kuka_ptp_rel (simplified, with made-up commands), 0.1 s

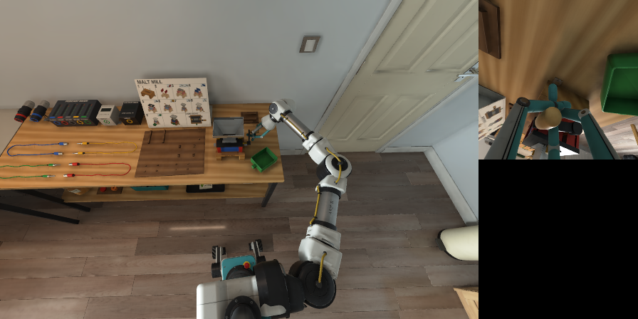R joints 96 36 -88 64 115 -74 -148, 762 -166 78, 4 52 -86, -99 12 2, 45, tips 0 20 186, -38 -5 181, 18 -21 184. Torso joints 253. Base. Camera 153 -15 978, 47 -6 -88, -13 -99 0

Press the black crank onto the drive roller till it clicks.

PTP_REL {A1 -0.06, A2 -0.05, A3 0.02, A4 0.10, A5 -0.07, A6 0.11, A7 0.12}
GRIP(78.2)
